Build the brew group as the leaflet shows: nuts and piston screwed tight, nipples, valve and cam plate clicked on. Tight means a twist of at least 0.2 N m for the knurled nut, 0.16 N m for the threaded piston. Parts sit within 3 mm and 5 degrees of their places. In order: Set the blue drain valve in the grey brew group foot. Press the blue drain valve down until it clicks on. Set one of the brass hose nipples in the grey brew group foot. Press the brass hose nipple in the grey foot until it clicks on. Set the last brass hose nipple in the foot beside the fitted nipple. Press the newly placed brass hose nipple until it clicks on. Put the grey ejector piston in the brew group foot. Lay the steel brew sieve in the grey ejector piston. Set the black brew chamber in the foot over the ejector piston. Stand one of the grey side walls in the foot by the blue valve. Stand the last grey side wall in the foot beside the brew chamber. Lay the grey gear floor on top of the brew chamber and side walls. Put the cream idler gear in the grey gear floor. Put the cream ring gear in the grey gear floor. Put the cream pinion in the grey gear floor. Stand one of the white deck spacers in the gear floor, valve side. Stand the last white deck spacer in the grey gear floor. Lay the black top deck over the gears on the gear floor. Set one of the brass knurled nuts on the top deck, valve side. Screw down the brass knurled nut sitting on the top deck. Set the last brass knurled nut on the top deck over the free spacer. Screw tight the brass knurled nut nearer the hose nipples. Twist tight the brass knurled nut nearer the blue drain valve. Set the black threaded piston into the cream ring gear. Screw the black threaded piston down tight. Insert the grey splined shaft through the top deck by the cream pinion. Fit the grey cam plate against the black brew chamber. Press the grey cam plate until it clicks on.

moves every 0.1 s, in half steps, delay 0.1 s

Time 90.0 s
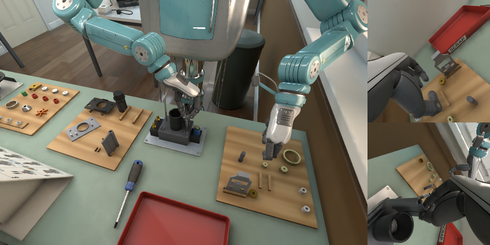C548 R500607357497598480597497474002t515538625i521554624m504554625e418549409 L554609323500600500531500595014t518474606i517432607m506457574e617552393

R500506500
R500510500
R502512501
R502512501
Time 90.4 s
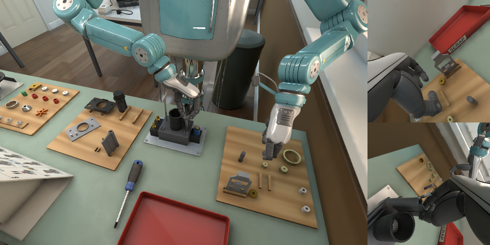C548 R500608357497598480597497474002t515538625i521554624m504554625e418550409 L554609323500600500531500595014t518474606i517432607m506457574e617552393

hold
hold
hold
R501496498
R501488498
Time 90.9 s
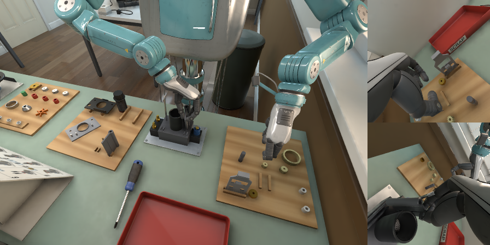C548 R500610357497598480597497474002t515538625i521554624m504554625e418550409 L554609323500600500531500595014t518474606i517432607m506457574e617552393

R500478500t501515495i500496499
R500470500
R501456498
R501440498t500513496i500497499
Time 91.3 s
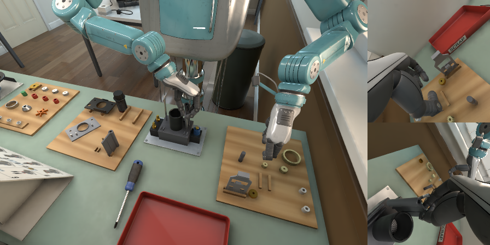C548 R500606357497598480597497474002t515538625i521554624m504554625e417549409 L554609323500600500531500595014t518474606i517432607m506457574e617552393

R500434500t501514495i499496498
R500434500
R501436498e492464482
R501436498t500513495i500494498m501494497
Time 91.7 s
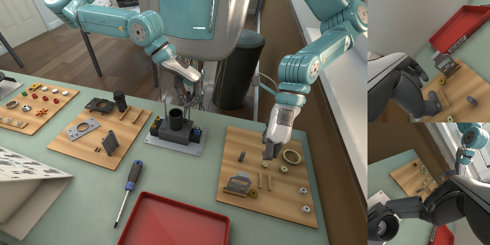C548 R500592357497598479597497474001t515539624i521555625m504554625e415544406 L554609323500600500531500595014t518474606i517432607m506457574e617552393

R500436500
R500440500501506503500t499511496i500494498
R503462499506538507500t499512496i500493498
R506484496510572508500
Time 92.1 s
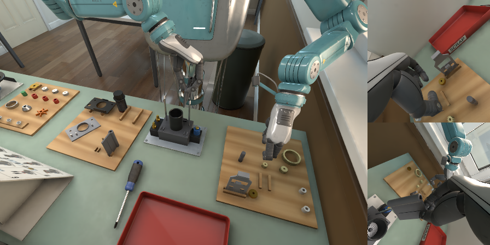C548 R500579357496598480596498472001t516539624i521555625m505554625e414536403 L554609323500600500531500595014t518474606i517432607m506457574e617553393

R509496493508590512500
R507496492504594517500i499494498
R507496494500594522500
R507498494495594524500e605488465
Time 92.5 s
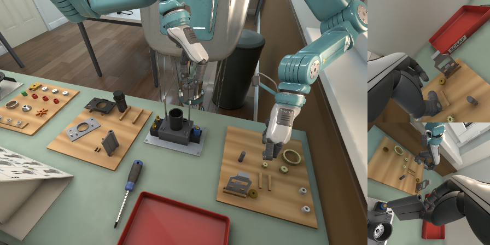C548 R501577356479598493564508424001t516539624i521555625m505554625e425537398 L554609323500600500531500595014t518474606i517432607m506457574e617553393

R509500495491592527500e611454461
R507500494487588532500e617448468
R505498493485578533500e613454481
R506498496486564529500e601442489
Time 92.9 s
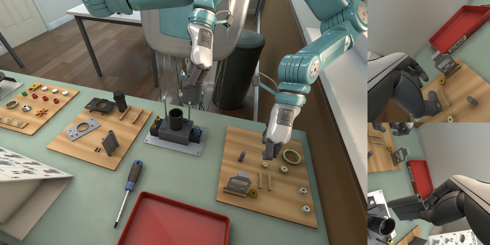C548 R501576356461592508501509400001t516539624i521555625m505554625e448531390 L554609323500600500531500595014t518474606i517432607m506457574e617552393

R502498496489538517500e563450493
R499498497495514507500
Rt499511496i500495498m500495498
Rt498509497i500496498m500496498
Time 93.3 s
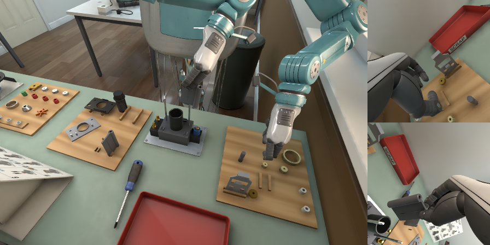C548 R502575355452586515469499405001t516539624i521555625m505554625e462522389 L554609323500600500531500595014t518474606i517432607m506457574e617553393

R502502501501496498500
R501500503503484493500
R498500504504470484500i500496499
R494498504504460480500
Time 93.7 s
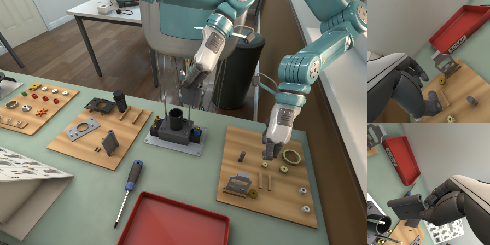C548 R502576355453587514474501403001t516539624i521555625m505554625e460522389 L554609323500600500531500595014t518474606i517432607m506457574e617553393

R496498505505452478500
R496498505505444478500t499511496i500494498m500495498e411514507
R496498505502438479500t499512496
R496498505499434480500t499513495
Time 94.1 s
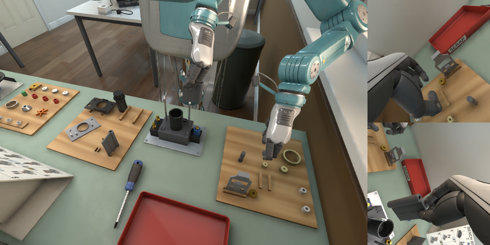C548 R502576356464593502509506401001t516539624i521555625m504554625e444523389 L554609323500600500531500595014t518474606i517432607m506457574e617553393

R496498505497430481500m500494497
R496500505493428484500
R495500507490428487500e418492532
R495502507489432491500e430486530
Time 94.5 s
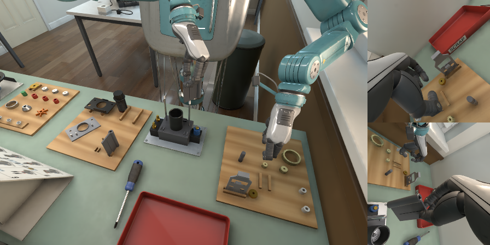C548 R501575356480597485557499418000t516539624i522555625m504554625e424524394 L554609323500600500531500595014t518474606i517432607m506457574e617553393

R496502505488434493500e444482527
R497502503484438496500
R497500503484444498500
R497502503485452500500
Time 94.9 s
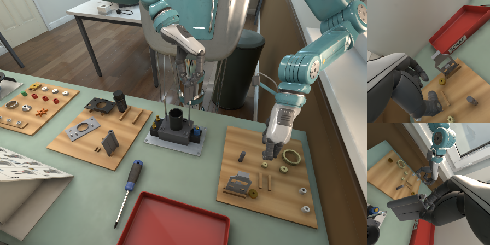C548 R501576357496595469589489455000t516539624i522555625m504554625e411520399 L554609323500600500531500595014t518474606i517432607m506457574e617552393

R497500501487462501500t499510497i499495498m500495498
R499500502491478501500t498508497i499496498m500496498
hold
R500500500i500496499
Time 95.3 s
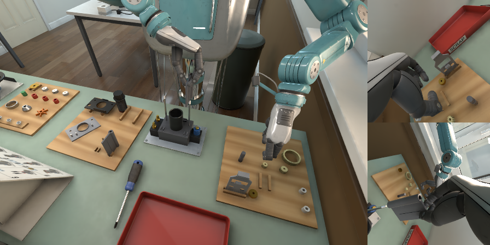C548 R501575357506591460598486483001t515539624i521555625m504554625e408515401 L554609323500600500531500595014t518474606i517432607m506457574e617553393

hold
hold
R500508500502502501500
R498514499501506503500
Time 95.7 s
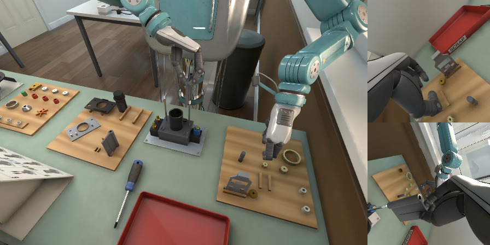C548 R501576357506591460598486483001t515539624i521555625m504554625e408515401 L554609323500600500531500595014t518474606i517432607m506457574e617553393

R498516499
R500516500
R500518500
R500522500
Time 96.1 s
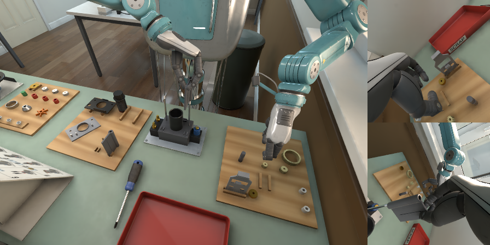C548 R501579356503592460597488480001t515539624i521555625m504554625e409518401 L554609323500600500531500595014t518474606i517432607m506457574e617553393

R500538500
R502556501
R502566501
R500568500
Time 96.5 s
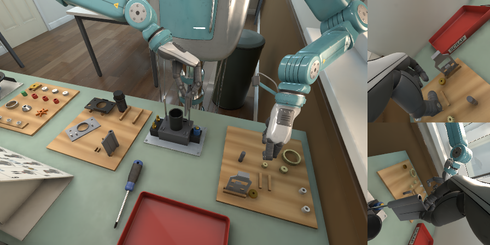C548 R501587357504592460597488480001t515539624i521555625m504554625e410524401 L554609323500600500531500595014t518474606i517432607m506457574e617553393

R500570500
R500568500
R499554502
R499538502
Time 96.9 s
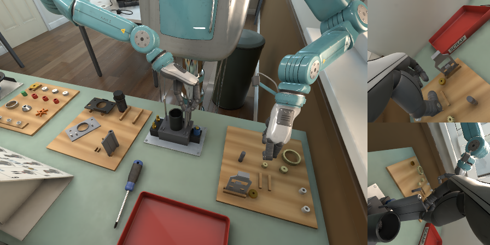C548 R501602356503592460597488480001t515539624i521555625m504554625e412535403 L554609323500600500531500595014t518474606i517432607m506457574e617553393

R502520501
hold
hold
hold
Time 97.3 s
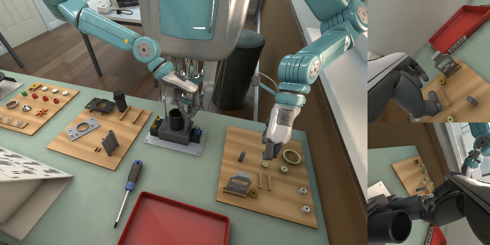C548 R501607357503592460597488480001t515539624i521555625m504554625e413538405 L554609323500600500531500595014t518474606i517432607m506457574e617553393

R500500500
R500502500501502498500
R500506500
R500508500
R500510500
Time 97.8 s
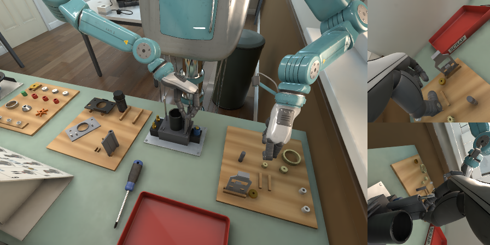C548 R501608357504592460597487479001t515539624i521555625m504554625e413539405 L554609323500600500531500595014t518474606i517432607m506457574e617553393

R500512500
hold
R500502500
hold
